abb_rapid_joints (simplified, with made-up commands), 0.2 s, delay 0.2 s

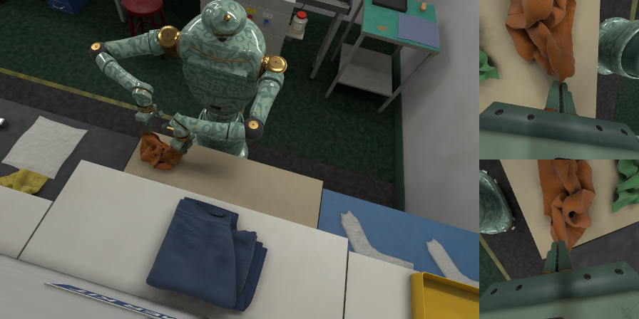R joints 80 68 -81 136 92 -95 10, 415 -253 92, 29 6 -96, 96 -5 28, 2. L joints 92 2 -90 86 113 -108 5, 466 -57 86, 5 0 -100, -92 38 -5, 4. Torso joints 272. Base. Camera 1011 243 1198, -46 -3 -89, -26 96 10
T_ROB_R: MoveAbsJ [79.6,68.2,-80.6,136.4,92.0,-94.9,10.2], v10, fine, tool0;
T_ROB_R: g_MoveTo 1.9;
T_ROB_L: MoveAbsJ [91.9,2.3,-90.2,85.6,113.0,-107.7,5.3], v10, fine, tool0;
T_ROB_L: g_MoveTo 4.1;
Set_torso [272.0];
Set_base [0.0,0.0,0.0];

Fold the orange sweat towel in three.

T_ROB_R: MoveAbsJ [90.6,63.1,-81.7,134.8,105.3,-102.9,15.4], v300, fine, tool0;
T_ROB_R: g_MoveTo 0.2;
T_ROB_L: MoveAbsJ [99.3,9.5,-90.4,96.7,119.4,-109.1,17.1], v300, fine, tool0;
T_ROB_L: g_MoveTo 0.0;
Set_base [0.2,0.0,0.0];
